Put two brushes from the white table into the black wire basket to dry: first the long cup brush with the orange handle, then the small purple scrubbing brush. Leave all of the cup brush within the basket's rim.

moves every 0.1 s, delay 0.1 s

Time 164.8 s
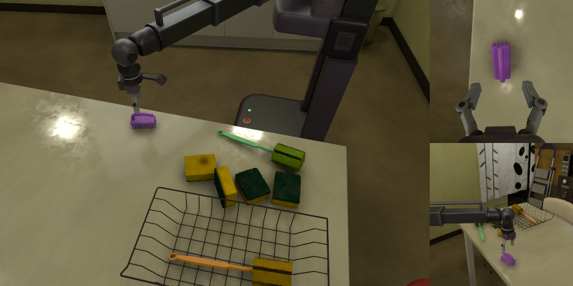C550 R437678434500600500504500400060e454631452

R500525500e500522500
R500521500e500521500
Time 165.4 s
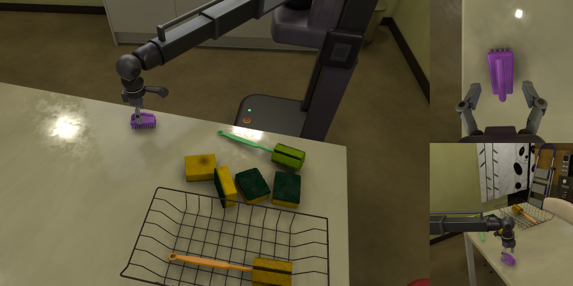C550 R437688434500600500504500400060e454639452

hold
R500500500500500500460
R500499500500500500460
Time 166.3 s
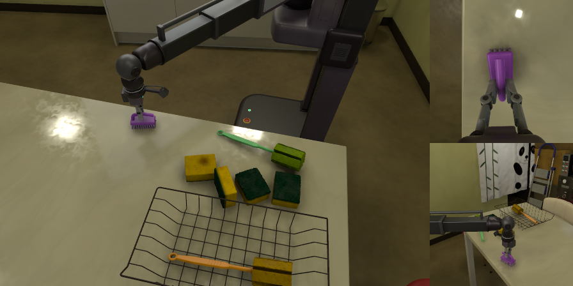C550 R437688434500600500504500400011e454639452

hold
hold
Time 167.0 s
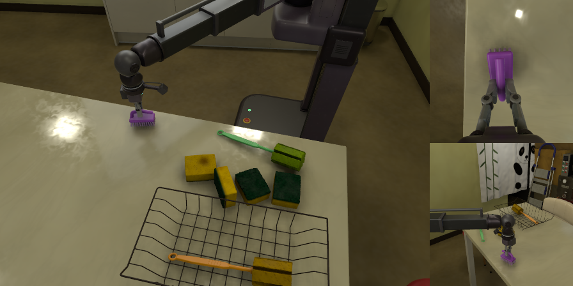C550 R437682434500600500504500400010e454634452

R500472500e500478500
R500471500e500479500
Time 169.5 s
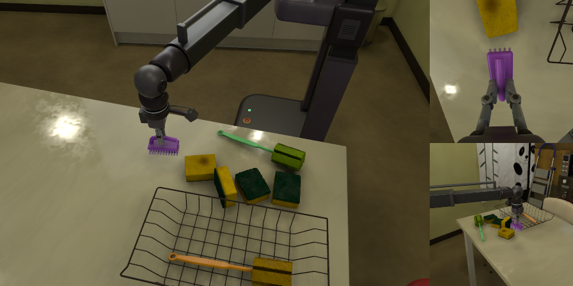C550 R466663381500600499492499400010e479614401

R526500455499503500500
R525500455499504500500
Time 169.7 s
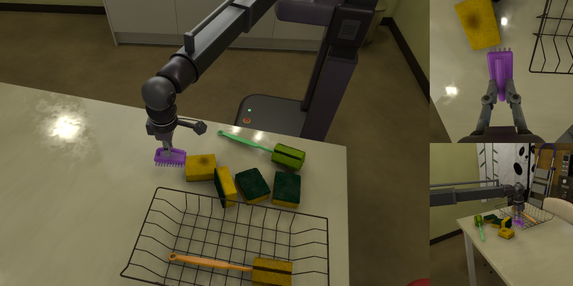C550 R473663368500600498489498401010e484614392

R525500454499504500500
R526500455499503500500
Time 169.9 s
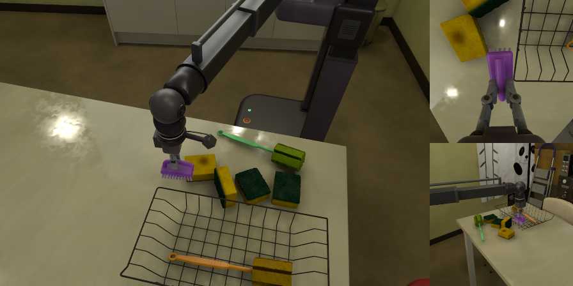C550 R477663361500600498486498401010e489614382

R526500455499503500500
R526499455499503500500
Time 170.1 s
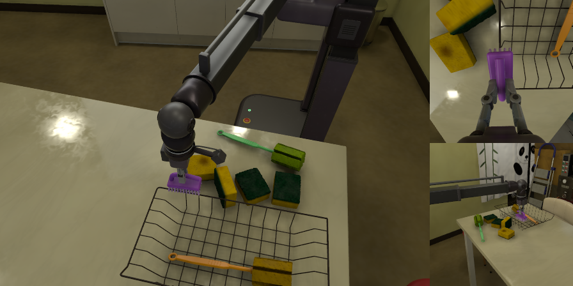C550 R484663348499600497483497401010e494614372

R524500457500503500500
R521500464500503500500
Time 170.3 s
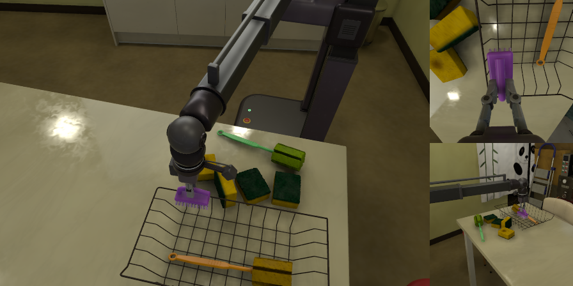C550 R490663338499600497481497402010e498614363

R515500473
R508499486
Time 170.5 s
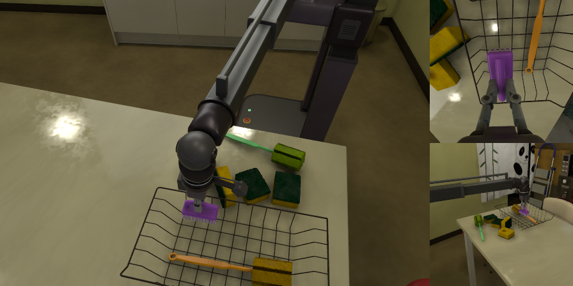C550 R492663332499600497480497402010e502614356

hold
hold
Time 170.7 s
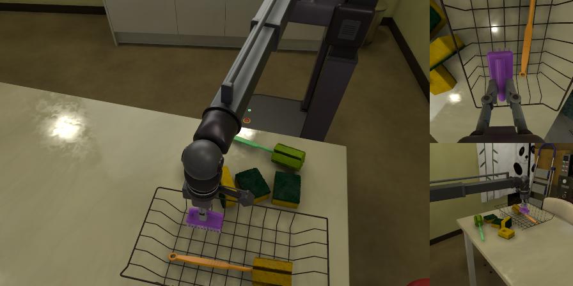C550 R494663330499600497480497402010e502614355

hold
R500504500e499504501
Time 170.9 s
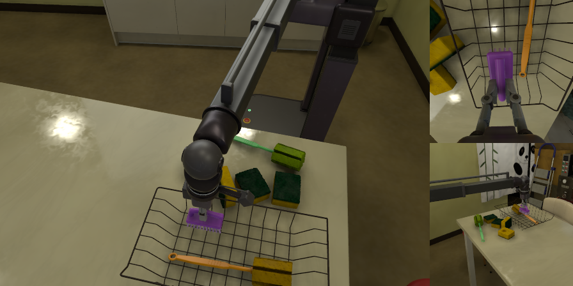C550 R494663330499600497480497402010e502614356

R500512500e499512500
R500520500e500519501
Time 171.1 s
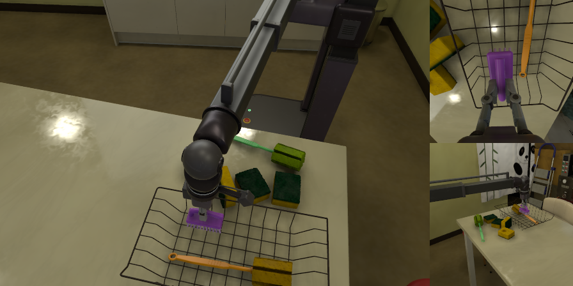C550 R494665330499600497480497402010e502617355

R500526500e499522500
R500528500e499522500
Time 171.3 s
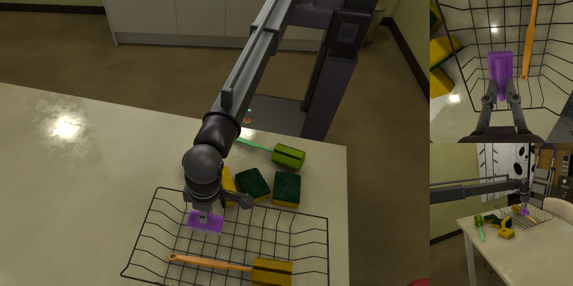C550 R494671330499600497480497402010e502622355

R499527500e499522500
R499528500e499521501
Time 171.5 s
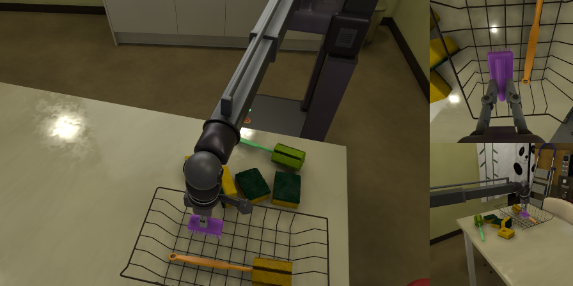C550 R494674330499600497480497402010e502627355

R500527501e500521501
R500522501e500521501
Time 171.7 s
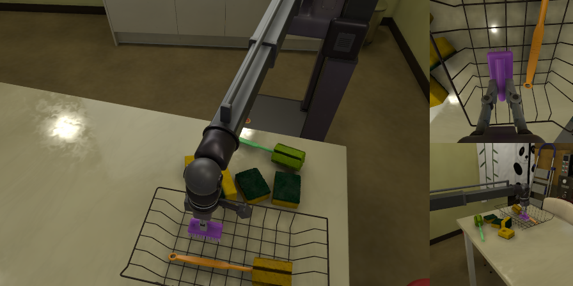C550 R493679330499600497480497402010e502632355

R500514500e500514501
hold
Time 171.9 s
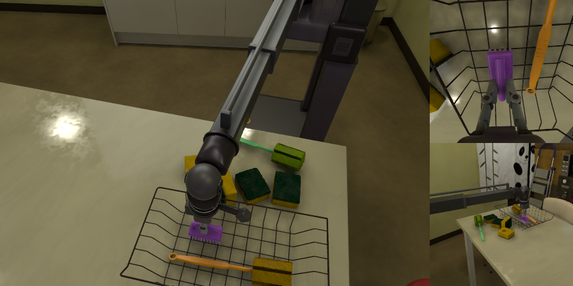C550 R494684330499600497480497402010e502636356

hold
hold
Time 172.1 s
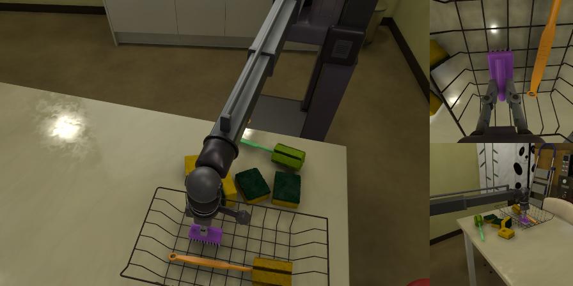C550 R494684330499600497480497402010e502636355

hold
R500500500500501500540
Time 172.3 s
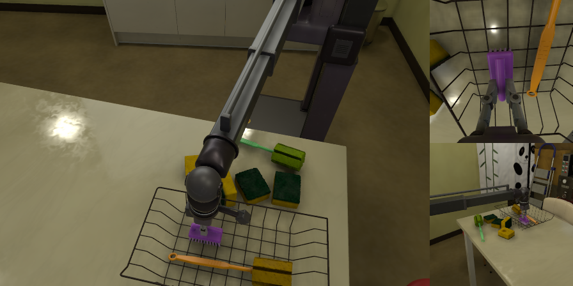C550 R494684330499600497480497402010e502635355

R500500500500501500540
R500500500500500500540
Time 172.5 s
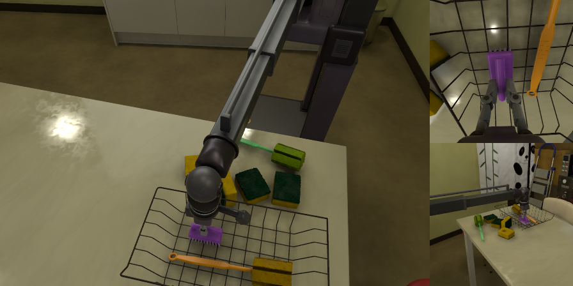C550 R494684330499600497479497402018e502635355

R500500500500500500540
R500500501500500500540
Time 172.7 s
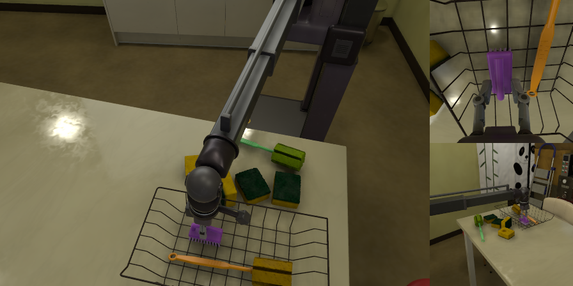C550 R494684330499600497479497402049e502635355

R500500501500500500528
hold
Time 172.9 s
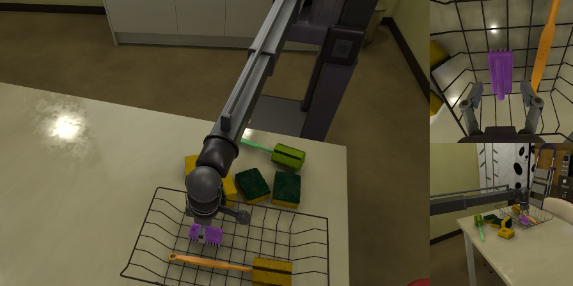C550 R494684330499600497479497402068e502635356

hold
hold
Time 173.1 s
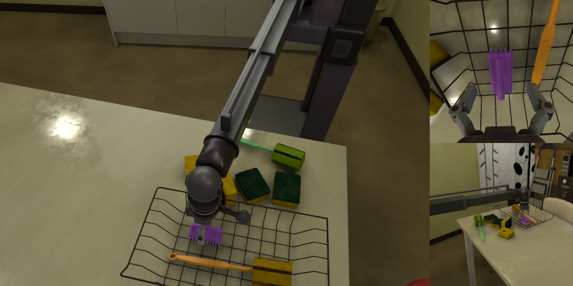C550 R494684330499600497479497402070e502635356

hold
R499499500
R499495500e499495500
R500487500e500488500
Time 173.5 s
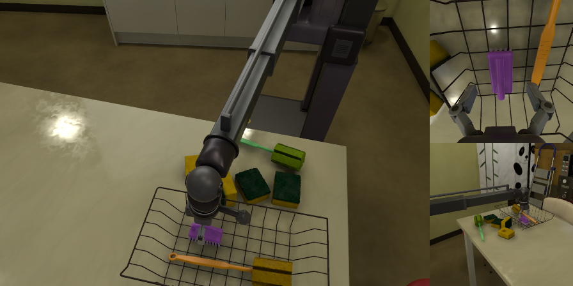C550 R493684330499600497479497402070e502635356

R500479500e500481501
R500473500e500478501
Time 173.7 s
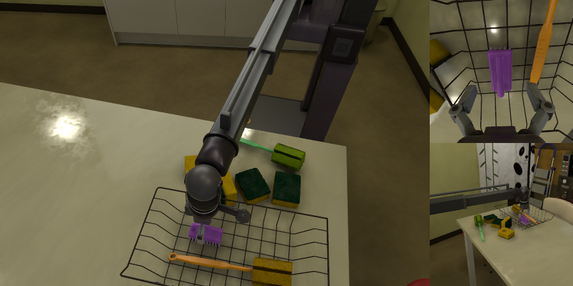C550 R494681330499600497479497402070e502630355

R500472500e500478501
R500471500e500479501
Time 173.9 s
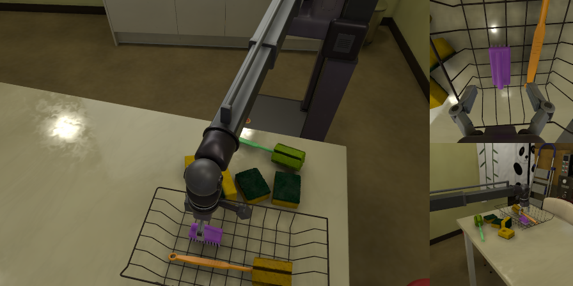C550 R494675330499600497479497402070e502625355

R500471500e500479501
R500472500e500479501
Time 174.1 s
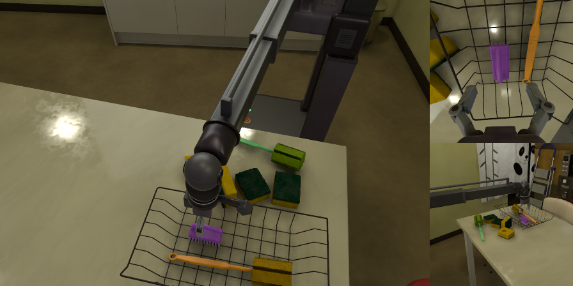C550 R494670330499600497479496402070e502620356

R500474500e500479501
R500478500e500479501
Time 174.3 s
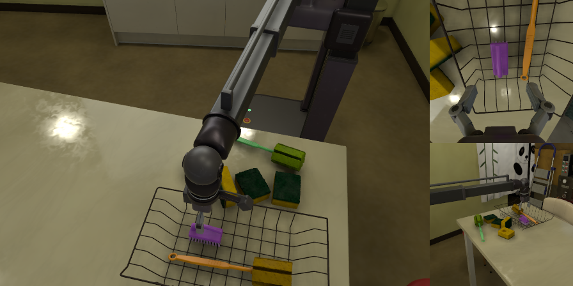C550 R494665330499600497479497402070e502615355

R500486501e500487501
hold
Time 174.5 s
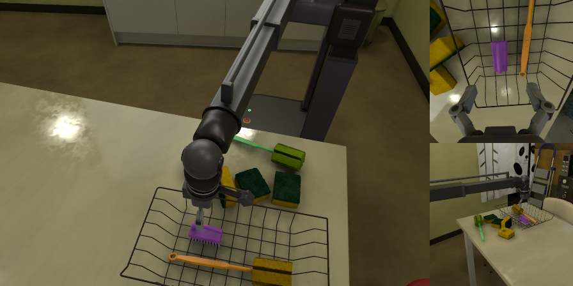C550 R494661330499600497479497402070e502612355

hold
hold
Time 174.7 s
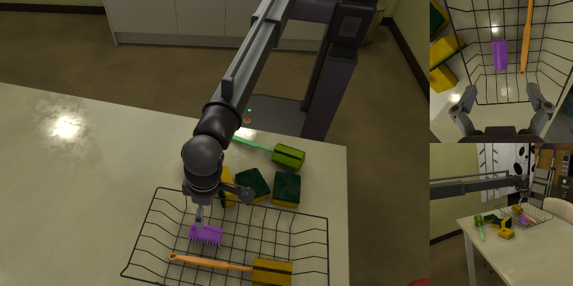C550 R494661331499600497479497402070e502612356

hold
R500500500
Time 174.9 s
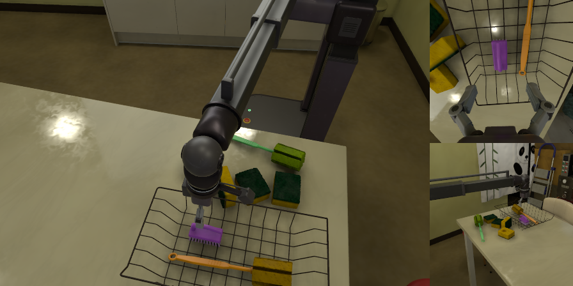C550 R494661330499600497479497402070e502612356

hold
hold
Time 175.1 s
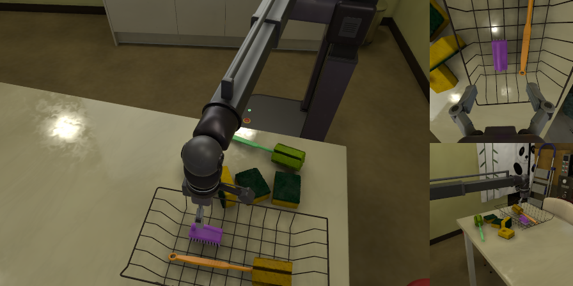C550 R494661330499600497479497402070e502612355

hold
hold
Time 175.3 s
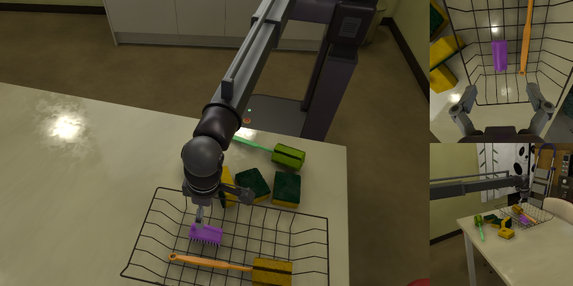C550 R494661330499600497479497402070e502612355

hold
hold
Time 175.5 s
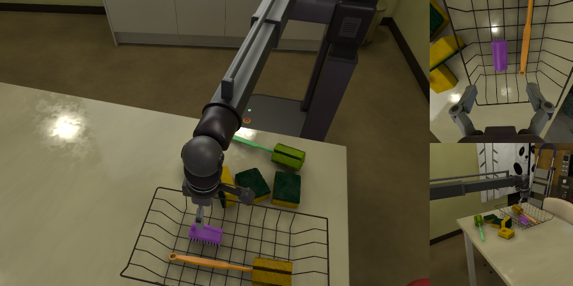C550 R494661330499600497479497402070e502612355

hold
hold
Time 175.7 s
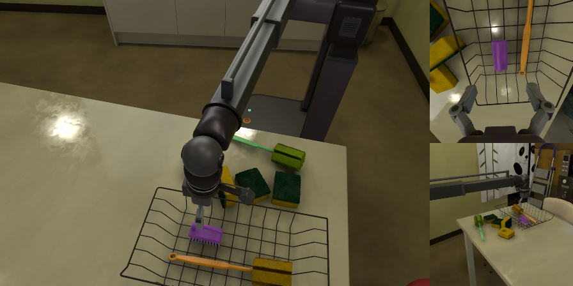C550 R494661330499600497479497402070e502612355

done
